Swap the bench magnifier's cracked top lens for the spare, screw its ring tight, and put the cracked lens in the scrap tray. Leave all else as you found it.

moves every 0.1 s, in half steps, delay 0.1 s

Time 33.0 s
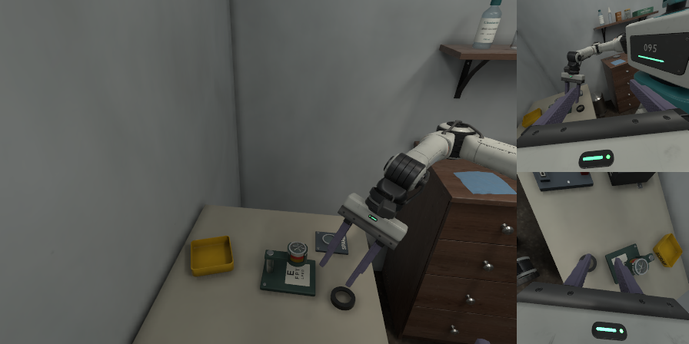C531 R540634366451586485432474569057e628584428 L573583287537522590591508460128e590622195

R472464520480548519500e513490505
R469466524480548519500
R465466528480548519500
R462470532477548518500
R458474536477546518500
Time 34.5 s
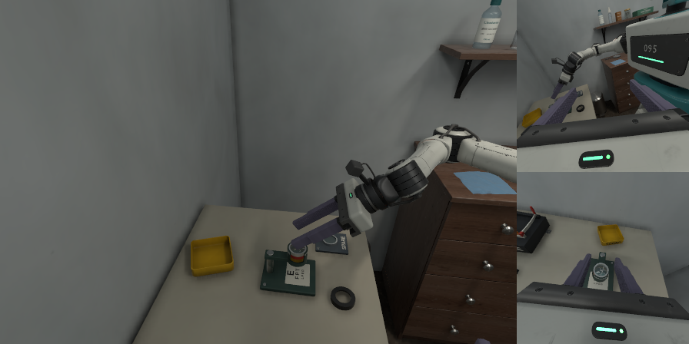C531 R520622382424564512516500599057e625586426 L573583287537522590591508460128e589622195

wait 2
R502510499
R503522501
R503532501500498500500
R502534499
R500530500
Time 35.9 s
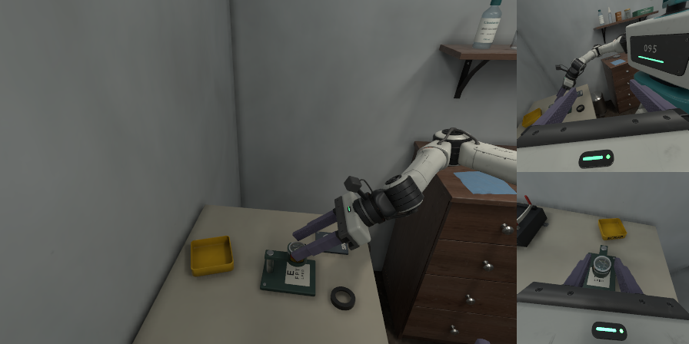C531 R521631382424563512515500599057e626589427 L573583287537522590591508460128e589622195

hold
R500500500500500500460
R500500500500500500490
R500500500500500500490
R500500500500500500490
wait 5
R500492500
R498482501
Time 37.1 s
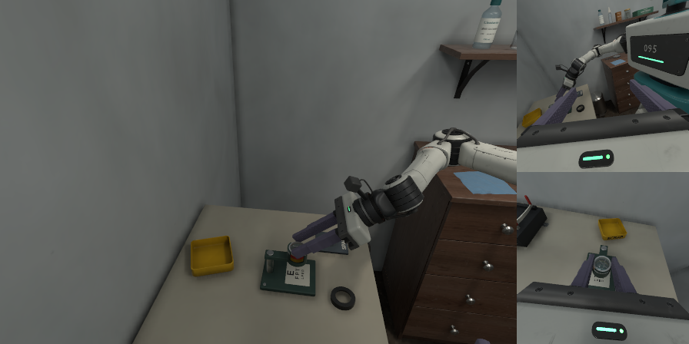C531 R521631382424563512515500599041e626589427 L573583287537522590591508460128e589622195

R487468506501502502500
R472460511502506504500
R446464517500506504500e465496488
R424474526500508504500e454498483
R412488530502506504500
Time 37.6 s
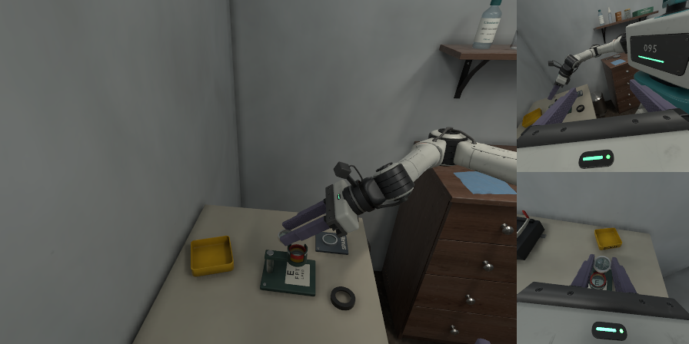C531 R509622386423562515520500598041e619588424 L573583287537522590591508460128e590622195

R408500529501506502500
R406512530501506502500
R408522529501504502500
R410534526501504502500
R414542524500504500500
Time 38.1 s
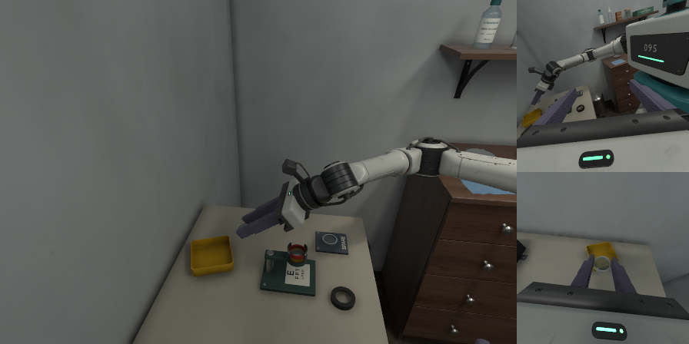C531 R484626393423561519524500597041e603591414 L573583287537522590591508460128e590622195

R420550523500504500500
R427552520499502498500e451512450
R443552515499502498500e458508454
R457546512499502498500
R475534508
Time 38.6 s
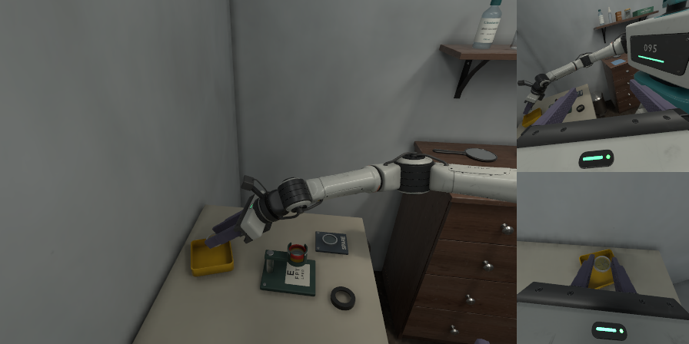C531 R466639398425563520527500596041e590594401 L573583287537522590591508460128e589622195

R488524503
R496512502
hold
hold
hold
R500508500
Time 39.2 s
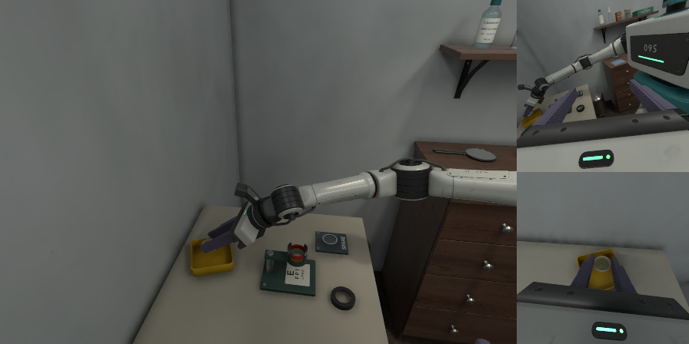C531 R465642399425563521527500596041e589596399 L573583287537522590591508460128e589622195

R498516501499500498500
R497528499
R497536499
R498538501
R498530501
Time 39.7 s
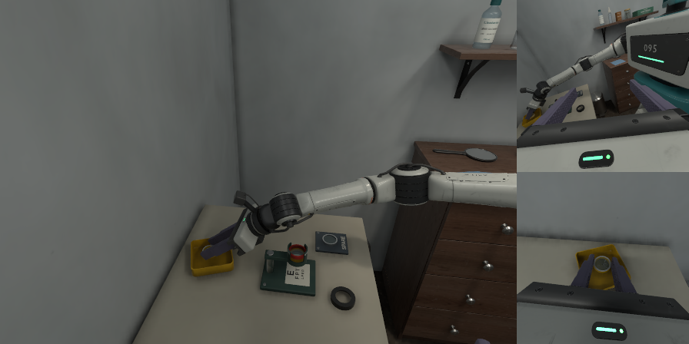C531 R464650399426564520527500596041e588599397 L573583287537522590591508460128e589622195

R500522500
R500514500
R502506499
R502502499
hold
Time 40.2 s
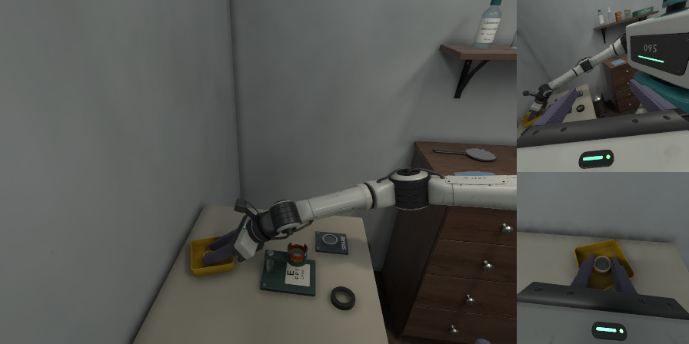C531 R464653399426564520527500596041e588600396 L573583287537522590591508460128e589622195

hold
R500502500499502498510
hold
R500502500500500500500
hold
hold
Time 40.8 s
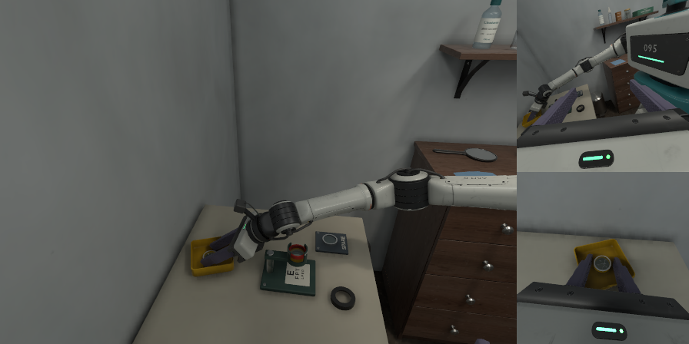C531 R464653399426564521527500596051e588600395 L573583287537522590591508460128e589622195

hold
hold
R500490500
R500480500
R500466500500502500500
R504454505500504500511
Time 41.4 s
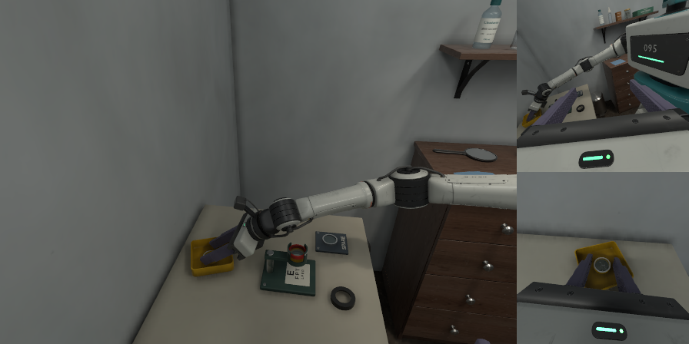C531 R464649398426564521528500596051e588598396 L573583287537522590591508460128e589622195

R523446511496510502500
R544446517494516501500
R571458523494520501500
R591474527496522500500
R602490526495522498500
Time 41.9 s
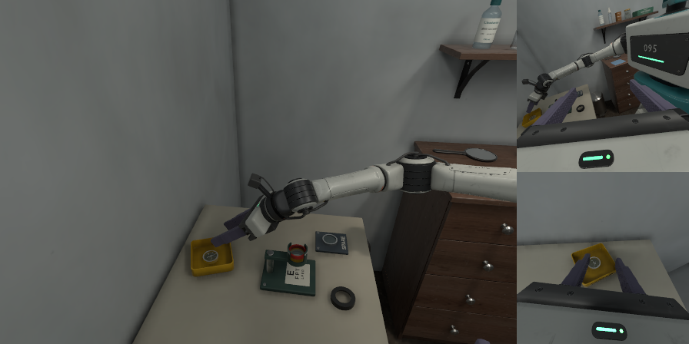C531 R479637404429564530542504591062e598595409 L573583287537522590591508460128e589622195

R604498523495520498500e564490553
R605502520496518497500
R607504519497516495500
R608508516497516495500
R607508515498516496500
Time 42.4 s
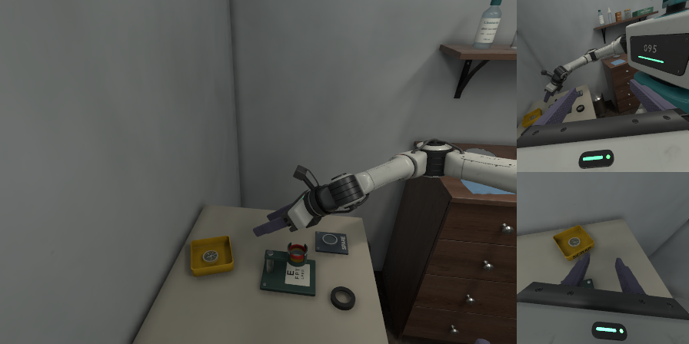C531 R508637409436566539556506582062e616593422 L573583287537522590591508460128e589622195

R606510513500516496500
R608512512501514493500
R607512510501514493500
R604514507501516493500
R589516505501514493500
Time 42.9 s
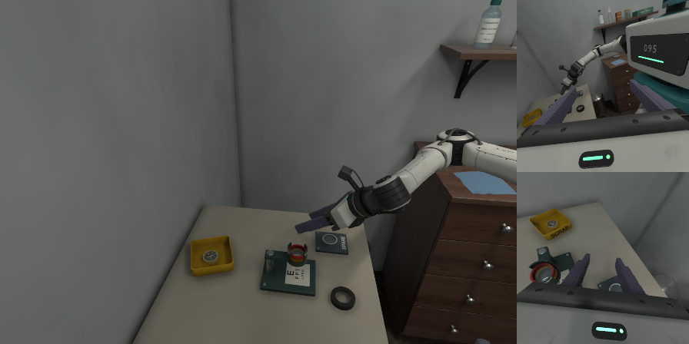C531 R537639412444568548567503574062e632589428 L573583287537522590591508460128e589622195

R573518504502512495500
R548518503502510495500
R525516501500508496500
R509510500
hold
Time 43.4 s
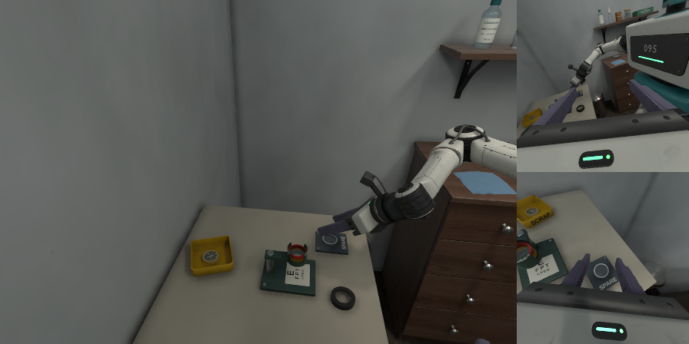C531 R548642413450569552573501568062e636588429 L573583287537522590591508460128e589622195

hold
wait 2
R502510499502500499495
R504522498
R504534498e495502498
R501538497500502500500
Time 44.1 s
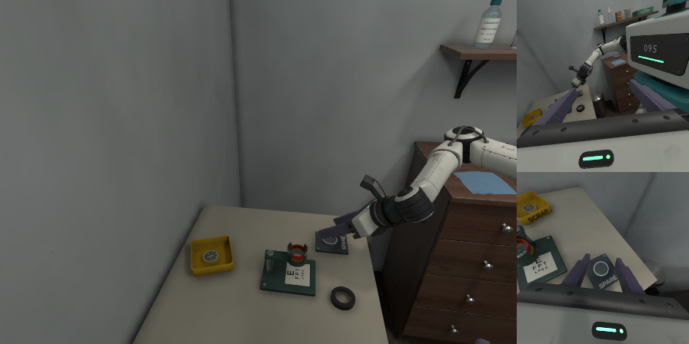C531 R549645413451569553573500568062e636589429 L573583287537522590591508460128e589622195

R499532498
R502526499
R500512500
hold
R500500500
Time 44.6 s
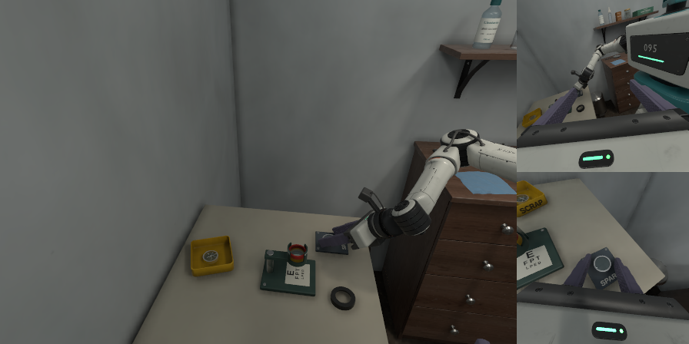C531 R549652413451569553574500568057e634590428 L573583287537522590591508460128e590622195

R500500500500500500460
R500500500500500500460
R500500500500500500460
R500500500500500500460
R500500500500500500490
R500500500500500500490
R500500500500500500490
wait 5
R500490500500498500500
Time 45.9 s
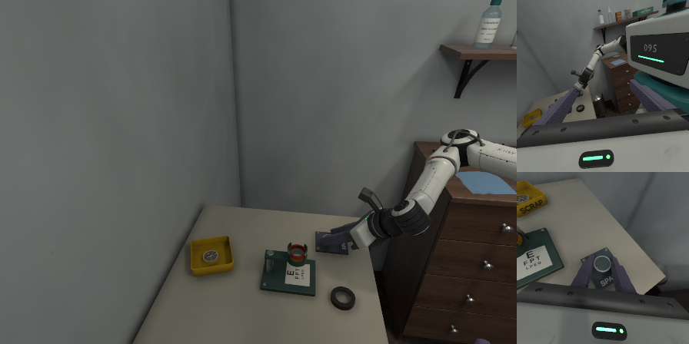C531 R549652413451569553574500568041e634590428 L573583287537522590591508460128e590622195

R499480498500496500500
R497466488500488500500
R490452476499478498500
R481436456499470498500
R471422441497464499500
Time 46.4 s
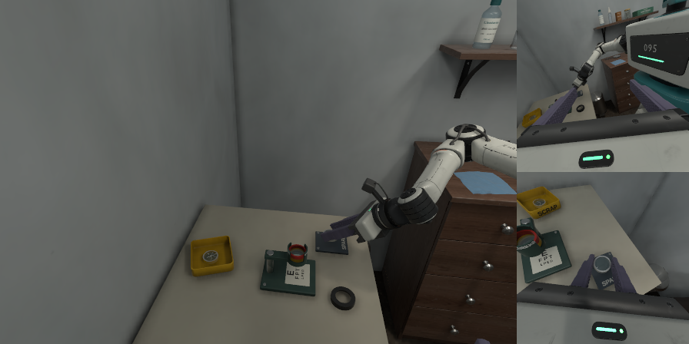C531 R547644409446570547565499576041e637587429 L573583287537522590591508460128e590622195

R460422431497462499500
R447430428500462500500
R432444429501462502500
R421458434499464503500
R423482446498468501500
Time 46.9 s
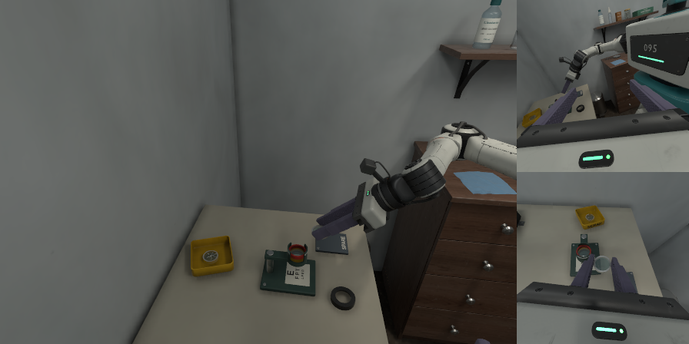C531 R533625390433570524534500594041e631585428 L573583287537522590591508460128e590622195

R435502463499472503500
R456512479499480503500e487502495
R479516493501488502500
hold
R500504500
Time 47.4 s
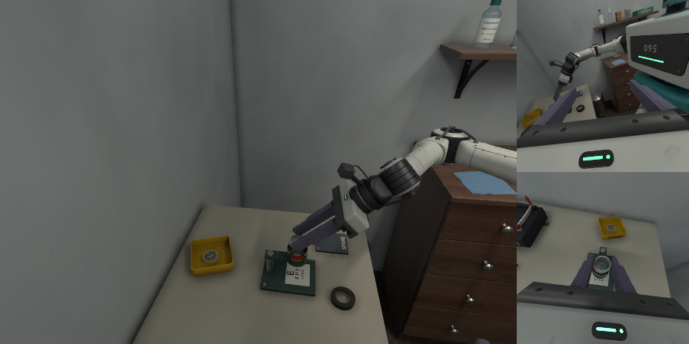C531 R520626382429570511515500599041e623587426 L573583287537522590591508460128e589622195

hold
hold
R500508500
R500514500
R500514500
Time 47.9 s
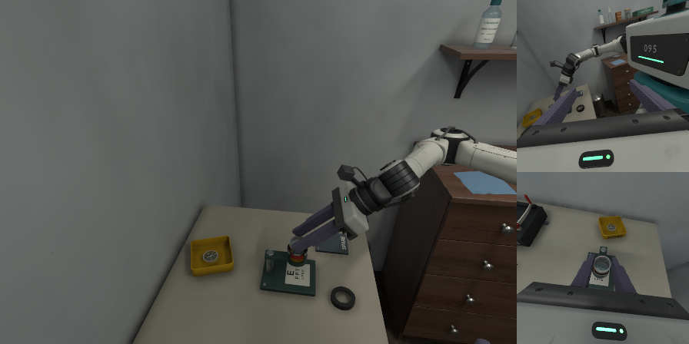C531 R521628382429570511515500599041e623588426 L573583287537522590591508460128e589622195

R500512500
R500512500
R500512500
R500512500
R500508500
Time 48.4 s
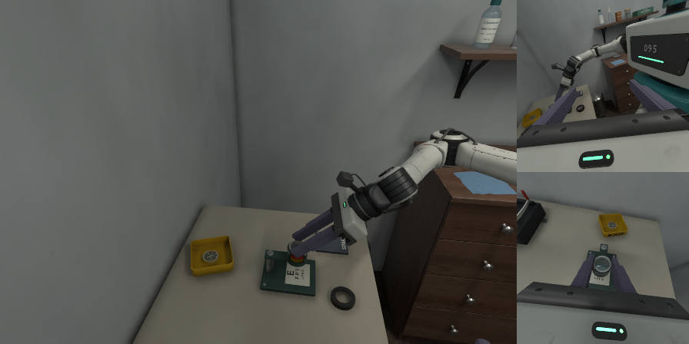C531 R520631382429570511515500599041e623589426 L573583287537522590591508460128e589622195

R500504500
hold
hold
R500502500499500498513
hold
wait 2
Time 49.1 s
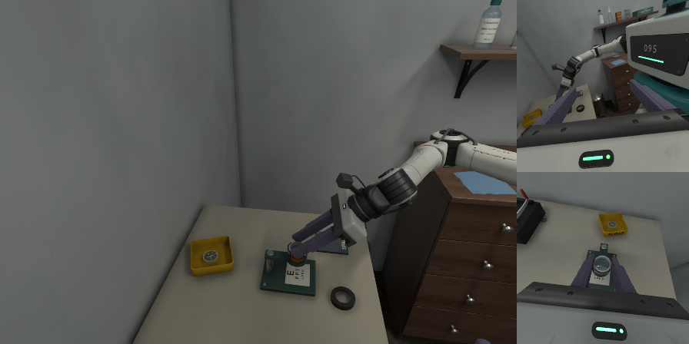C531 R520631382429570511515500599041e623589426 L573583287537522590591508460128e589622195

hold
R500500500
hold
hold
R500490500
R500482500
